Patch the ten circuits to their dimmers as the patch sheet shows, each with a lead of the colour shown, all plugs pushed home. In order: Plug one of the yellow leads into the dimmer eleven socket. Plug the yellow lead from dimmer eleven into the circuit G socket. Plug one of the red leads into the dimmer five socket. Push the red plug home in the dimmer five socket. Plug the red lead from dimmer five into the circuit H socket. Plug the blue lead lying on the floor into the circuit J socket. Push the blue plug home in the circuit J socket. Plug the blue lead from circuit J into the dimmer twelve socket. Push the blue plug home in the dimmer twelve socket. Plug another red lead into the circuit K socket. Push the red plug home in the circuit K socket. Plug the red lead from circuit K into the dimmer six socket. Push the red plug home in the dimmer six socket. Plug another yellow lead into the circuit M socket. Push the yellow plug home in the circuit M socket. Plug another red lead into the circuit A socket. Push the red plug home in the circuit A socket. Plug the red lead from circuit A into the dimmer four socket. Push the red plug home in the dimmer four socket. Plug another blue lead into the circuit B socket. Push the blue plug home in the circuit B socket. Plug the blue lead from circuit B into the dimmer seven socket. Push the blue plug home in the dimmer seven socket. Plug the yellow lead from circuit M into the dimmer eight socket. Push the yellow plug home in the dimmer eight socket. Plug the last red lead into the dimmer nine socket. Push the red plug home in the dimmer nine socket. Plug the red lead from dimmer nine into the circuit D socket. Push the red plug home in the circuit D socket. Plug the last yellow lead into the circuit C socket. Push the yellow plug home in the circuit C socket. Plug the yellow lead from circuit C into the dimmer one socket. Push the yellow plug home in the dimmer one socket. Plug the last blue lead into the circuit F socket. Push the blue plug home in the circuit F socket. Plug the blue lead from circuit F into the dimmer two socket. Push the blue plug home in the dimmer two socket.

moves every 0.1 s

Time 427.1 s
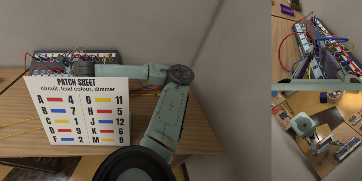C547 R406582377428534561544455578015e540566327 E498547

hold
hold
hold
R502499496
R504498492
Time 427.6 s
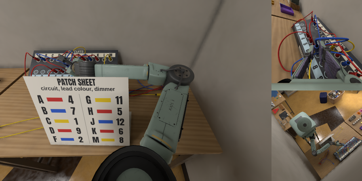C547 R406583376428534561544455578015e540566327 E498547

R504498492
R501499494
R500500496
R500502497
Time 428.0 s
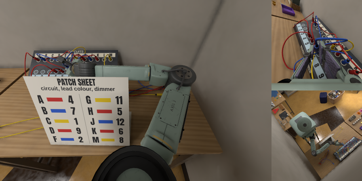C547 R407582374428534561544455578015e541566327 E498547

R500502498
R500502499
hold
hold
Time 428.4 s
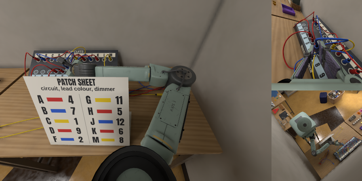C547 R407583373428534561544455578015e541567327 E498547

hold
R500504495
R499508492e502503500
R497508499e497504502
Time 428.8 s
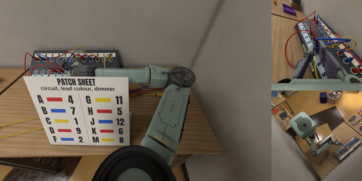C547 R407585371428534561544455578015e542568327 E498547

R494506509500499500500e496504503
R494507514e495504503
R496509515e495507503
R498508513e498507502
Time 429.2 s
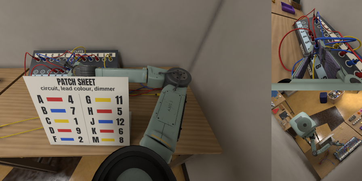C547 R405588377427534560543455578015e539570328 E498547

R500508510e499506501
R500504510e498502501
R500499512e497497501
R500496513e499492500
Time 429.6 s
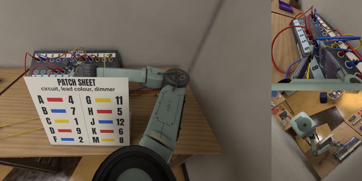C547 R405589382427534560543455578015e539571329 E498547

R500493512e499491500
R500492512e499491500
R500493511e499492500
R500497507
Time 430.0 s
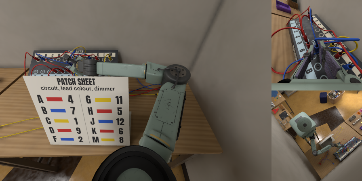C547 R405586387427534560544455578015e538567329 E498547

R500498503
R500500497
R501502493
R501503491
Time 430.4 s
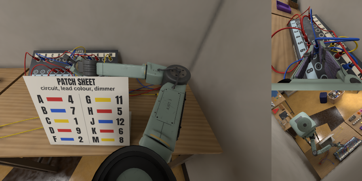C547 R405587385427534560544455578015e538567329 E498547

R500502490
R500502491
R500502494
R500501497
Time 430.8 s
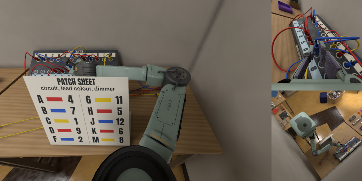C547 R405587382427534560544455578015e539569329 E498547

hold
hold
hold
R500502501
R500504502
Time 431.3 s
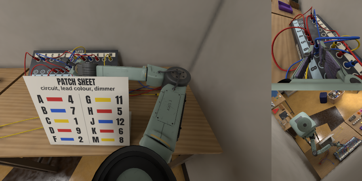C547 R405588382427534560544455578015e539569329 E498547

R500506503
R500508504
R500510506
R501514508e498508501
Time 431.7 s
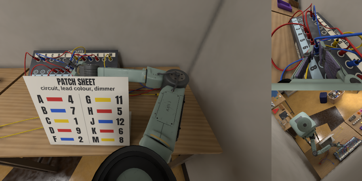C547 R405591384427533560544455578015e538572329 E498547

R502514508e500506500
R503515508500501499500e501507500
R502511506e499507501
Re499502501
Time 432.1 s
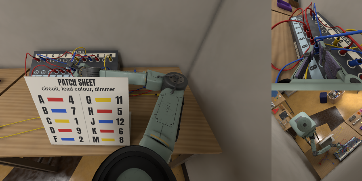C547 R406594385427532560544454578015e539576329 E498547

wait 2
R501507503
R500504501
R500502500
R500501500499501499510
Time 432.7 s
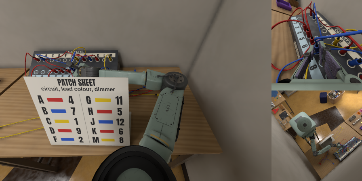C547 R406594385427533560544454577015e538575329 E498547

R500501500499500499507
hold
R500499500500500500500
R499498499
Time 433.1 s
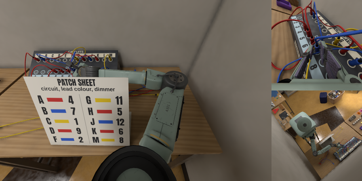C547 R406594385428534560544455578022e538575329 E498547

R497492497e497492501
R495484494e497485501
R493480492e494485502
R493481493e493487502
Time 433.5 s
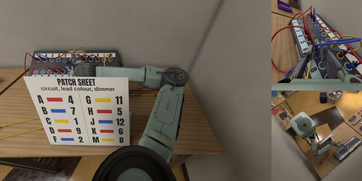C547 R404588383428534560544455578022e537570329 E498547

R495489496e496492501
R499496498e498496500
Re499500500
R500500500500500500488
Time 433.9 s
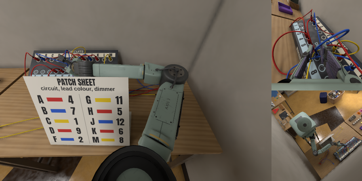C547 R403585382428534560544455578022e536567330 E498547

hold
hold
hold
R501500500500500500497
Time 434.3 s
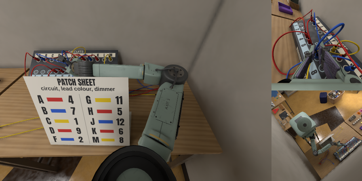C547 R402585382428534560544455578010e536568330 E498547

hold
R500501500
R500504501
R501507503500500500500
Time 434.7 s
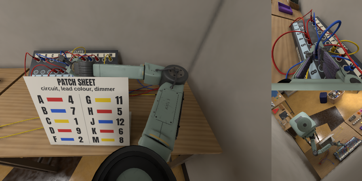C547 R403585382428533560544455578006e536568330 E498547

R502512505
R502516507
R501517508e499508501
R501520510e498506501
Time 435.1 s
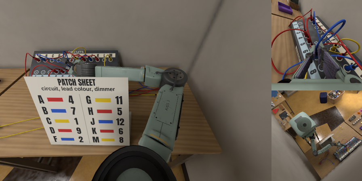C547 R403588383427532561544454577006e536572330 E498547

R501522511
R501519509
hold
hold
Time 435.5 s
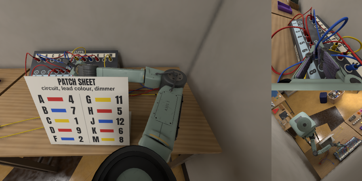C547 R403589385426531560544453577006e537573331 E498547

R500512505
R500506502
R500503501
R500501500498501499522
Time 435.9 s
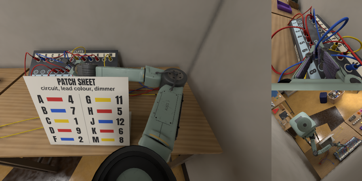C547 R403589384427532560544454577006e537571330 E498547

hold
hold
R500501501
hold
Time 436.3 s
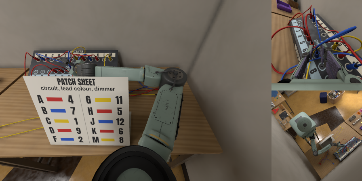C547 R403589384428533561544455577021e536571330 E498547

hold
R501499499
R504498497
R509496494
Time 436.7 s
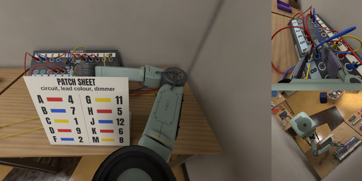C547 R404589384428534561544455577028e537571329 E498547

R516490489
R523483486499500501500e522482486
R526473486494500504500e527474481
R526467488488501507500e526474479
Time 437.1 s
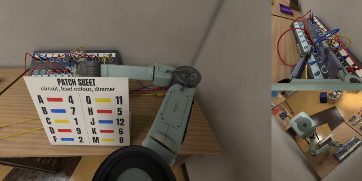C547 R413582378427533560545459579028e546564324 E498547

R524469490482501510500
R523472491478500512500
R528474491478499513500
R535474490480499512500
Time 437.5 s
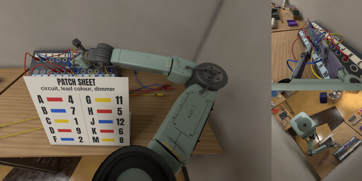C547 R424569373421537550550491586028e557556313 E498547

R545477489487500505500
R551481488494501497500
R554488487499502490500
R555494488502502483500
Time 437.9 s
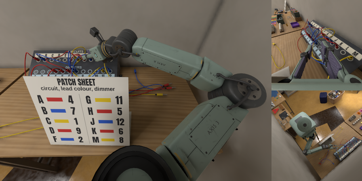C547 R445561368423544547552500585028e570555297 E498547

R553500490503502479500
R550504491502502477500
R548507492500501475500
R545508492498500475500
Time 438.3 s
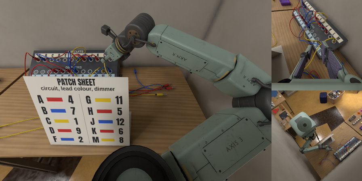C547 R465561363440562550552483584028e575547284 E498547

R544510493496499474500
R542511493494498474500e495485497
R539513494493498474500e494496510
R538513495492497474500e493499515
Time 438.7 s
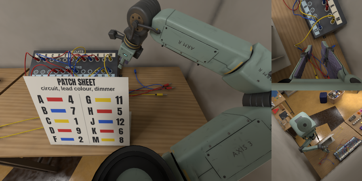C547 R486567359470585543539470587028e574541282 E498547

R536514495491497475500e491496514
R535515494491497475500e491496514
R537517495490496475500e491493511
R537518496490496476500e490487506
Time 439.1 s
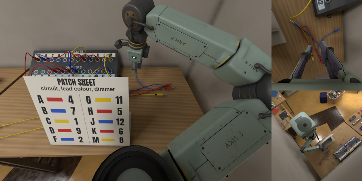C547 R502573357501595530523471593028e571540287 E498547

R539523495490496475500e492487503
R539527494490496477500e494491501
R537532496491497481500
R533536497494498486500
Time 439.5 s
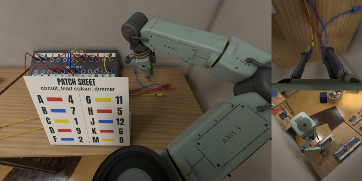C547 R516583354529594518511479597028e569537287 E498547

R522533498497498492500
R513528498498499496500
R506521499
R503515500
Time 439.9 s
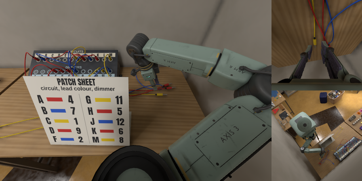C547 R525597353539591513507483598028e571540287 E498547

R501508500
R500504500
hold
R500500500
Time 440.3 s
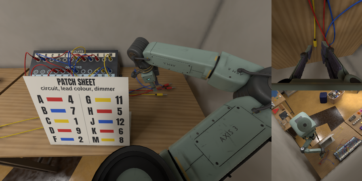C547 R526600353538591513507483598028e571541287 E498547

hold
hold
R502503499502500497500
R505507499504500493500
R506509499506501489500
